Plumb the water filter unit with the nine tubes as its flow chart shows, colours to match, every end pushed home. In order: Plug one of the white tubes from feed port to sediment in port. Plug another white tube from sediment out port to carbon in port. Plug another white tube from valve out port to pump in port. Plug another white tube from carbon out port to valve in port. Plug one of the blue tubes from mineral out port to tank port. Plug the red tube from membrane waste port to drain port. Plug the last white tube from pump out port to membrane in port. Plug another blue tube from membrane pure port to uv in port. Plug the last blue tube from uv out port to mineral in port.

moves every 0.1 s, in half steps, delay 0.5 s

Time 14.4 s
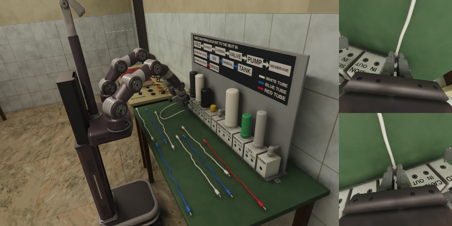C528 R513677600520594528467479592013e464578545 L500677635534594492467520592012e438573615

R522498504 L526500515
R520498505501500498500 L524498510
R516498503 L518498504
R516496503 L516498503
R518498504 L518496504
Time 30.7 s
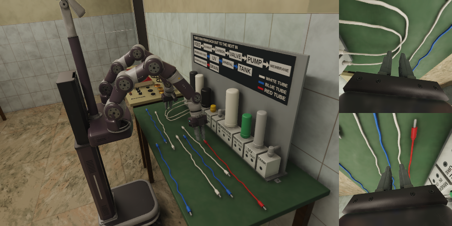C528 R526669489511596473592500539022e471564501 L479671600489596527407500463021e440563583

hold
L496498503
R496498503
hold
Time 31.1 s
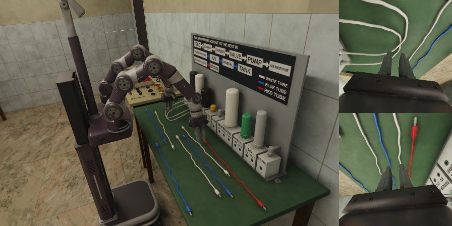C528 R526669489511596473592500539022e471564500 L479671600489596527407500463021e441563583

L497498501
hold
hold
B501497500
B502487500
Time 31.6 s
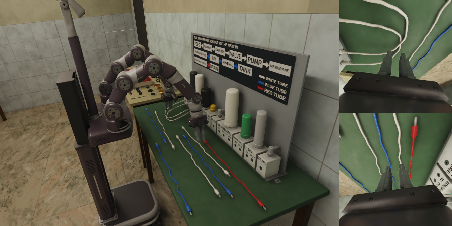C528 R526669489511596473592500539022e471564500 L479671600489596527407500463021e440563584

B503474499
B505460499
B507449498
B507442498
B507440498
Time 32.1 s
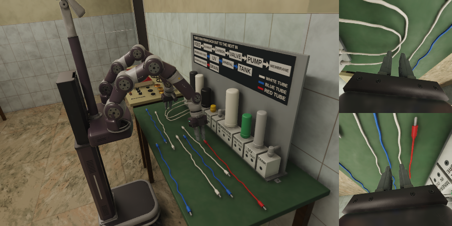C528 R526668489511595472592500539022e471564500 L479671600489596527407500463021e441563583

B508439498
B508442498
B507449499
B505459499
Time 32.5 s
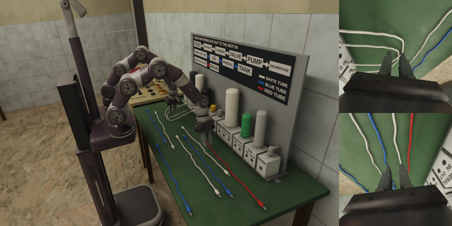C528 R534669471511595472592500539022e478564486 L488671583489596527407500463021e448563569

B504470499
B502485499
hold
hold
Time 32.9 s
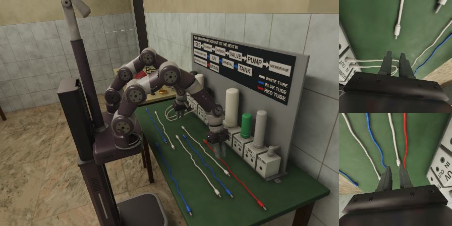C528 R546669448511596473592500538022e490564462 L501671559489596527407500464021e460563546

hold
hold
hold
hold
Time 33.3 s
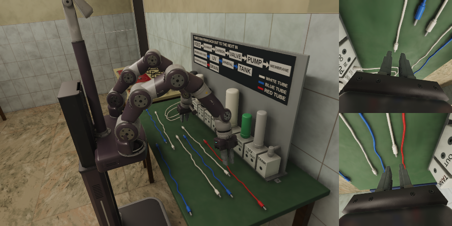C528 R551669437511596473593500538022e496564450 L506671549489596527407500464021e467563534

hold
hold
hold
R497502501500500500497 L497500501
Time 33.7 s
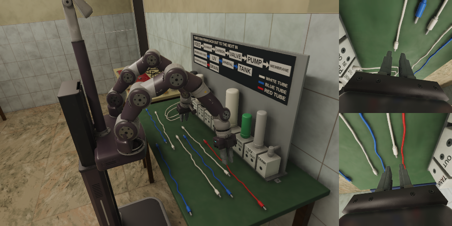C528 R551669438511596472593500538022e496564450 L505671550489596527407500464021e467563534

R497524507 L496514503
R498548514 L495528506500498500500
R499560517501498498500 L496536509
R497560516 L494536508500498500500
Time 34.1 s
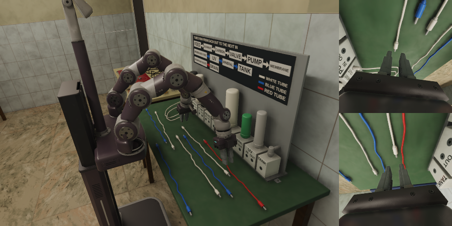C528 R551669438511596472593500538022e496564450 L505671550489596527407500464021e467563534

R496548509 L494534508500496500500
R496532503 L493532505
R496518500 L496528505
R496508500 L496522503
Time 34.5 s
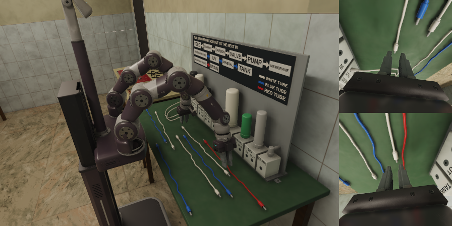C528 R551676440511596473593501538019e498568451 L505675551489596527407500463021e468565534

R496504503 L497518501
R495504506 L498516499
R495506506 L498514499
R496506503 L497512501
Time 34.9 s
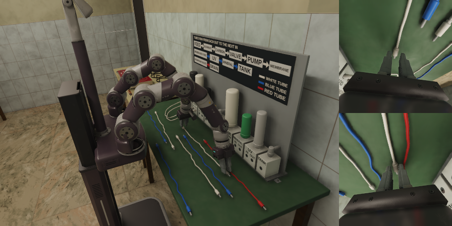C528 R550686442511596473592500538019e502575453 L504682552488596527408499461021e472570535

L499508502
hold
hold
R497500501499500502481 L500502500500500500479
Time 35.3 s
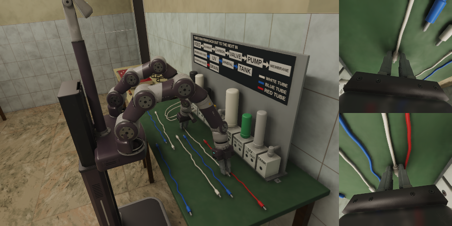C528 R550687442512596473592500539019e503576453 L504687552488596527408499461021e474573535

hold
hold
hold
hold
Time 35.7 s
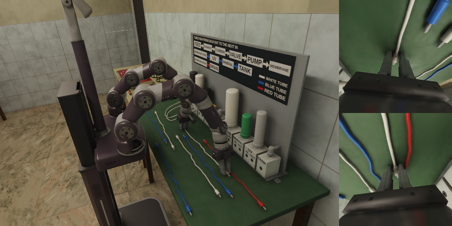C528 R550688442512596473592499539019e503576453 L504688552488596527408500461021e474574536

hold
R497478501500498500500 L497478501498502499500
R496450505501494498500 L497450501498504499500
R494420513501490498500 L496420503501510498500
R491404523501486498500 L497406505501516498500
R487404540501480498500 L503406508501522498500
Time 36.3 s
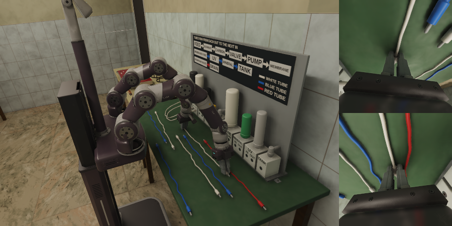C528 R550688442511596473592500539013e503576453 L504688552488596527408500461012e474574535

R485414559501474498500 L507414512501528498500
R483434574503468499500 L512434517501532498500
R480452584504466497500 L514456518502536496500
R478472587504466495500 L514474518501536494500
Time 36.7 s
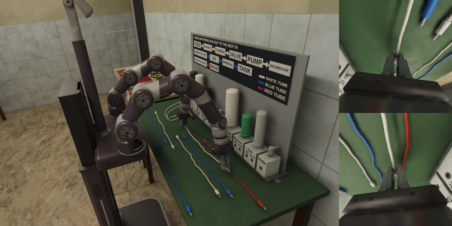C528 R549679444513596474591499543013e498569453 L505679552490596527406500465012e470567535

R478484587505466498500 L514484518500536496500
R479492590505466498500 L513492519498536495500
R478496592505464498500 L513496519499536493500
R477500591505464498500 L511500519499536493500
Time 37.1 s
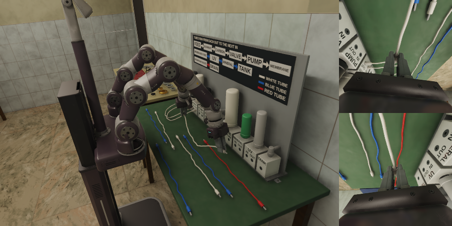C528 R546661455520595477581497559013e487557457 L506661555498596529401502484012e460556536

R477502591506464496500 L509502518498536495500
R477506591506466496500 L507504517498536495500
R478506592507466499500 L507506517498536495500
R477508589506466501500 L507508517497536496500
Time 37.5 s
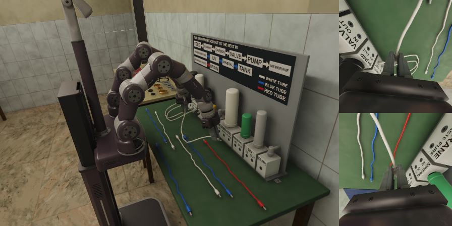C528 R542657473527595486564494577013e481554463 L509657559509596528401506511012e456553538

R477512589505464498500 L505510518497536496500
R477514591505464498500 L505514518496536494500
R478516592507464499500 L505516518496536494500
R482520589506464501500 L507518519497536496500
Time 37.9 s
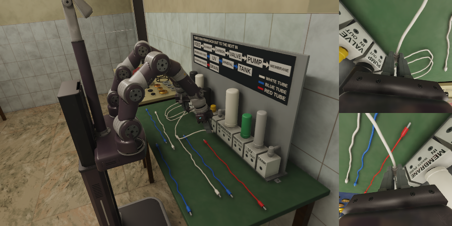C528 R538658493531595496542490590013e478554469 L512658563520595523408510538012e454552542

R485524588506464501500 L509520518497538496500
R488528585506466501500 L514526518497538496500
R494532582506466501500 L517530519497538496500
R504540575506466501500 L524538520495538496500
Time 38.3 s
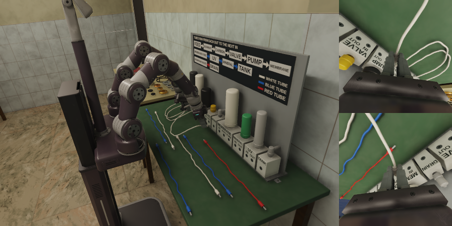C528 R533660512532595507518487598013e477557477 L514661567528595515422514561012e454552547

R510546567506466501500 L528544520495536496500
R515542552506472501500 L527540517497528496500
R516534532504482500500 L523532513499520497500
R511518514504490500500 L513516504
